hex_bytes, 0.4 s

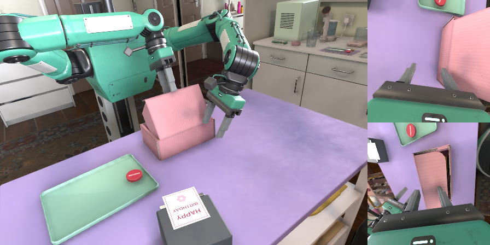R -72 286 732, 20 93 -32, -48 38 79, 46. L 57 380 629, -39 92 -2, -46 -17 87, 67. Base. Camera 1276, -4 49 87, 100 8 0

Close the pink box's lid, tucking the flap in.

80080080080080080094A961855A5B7FF7F28045C0800800800
